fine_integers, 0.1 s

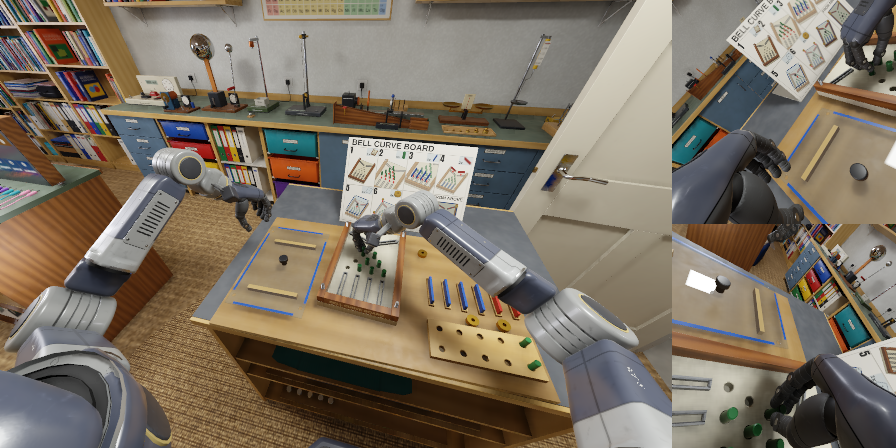R 594 36 67, 6 -1 -100, 56 83 2, 2, tips 15 38 124, 24 54 125, 6 56 125, -10 42 56, -22 41 51. L 551 334 151, 0 0 -100, -91 42 0, 39, tips 15 -20 124, 21 -74 125, 4 -74 125, -12 -74 122, -28 -76 109. Base. Camera 117 19 563, 74 16 -65, 21 -98 0
59407,3568,6717,9112,29441,94,244,1539,3770,12402,2385,5420,12537,649,5609,12507,-1041,4191,5632,-2179,4138,5085,55079,33357,15113,-16860,26506,16,3934,1525,-1966,12413,2094,-7376,12507,410,-7424,12501,-1237,-7429,12168,-2754,-7623,10933,0,0,0

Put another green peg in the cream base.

59347,3528,6143,9107,29443,100,0,1625,4739,12104,2303,4939,12360,619,5004,12206,-1063,4211,5615,-2105,4053,5138,55067,33344,15125,-16858,26502,23,3955,1484,-1944,12364,2091,-7396,12510,411,-7395,12544,-1240,-7414,12168,-2752,-7680,10927,-14,-6,0
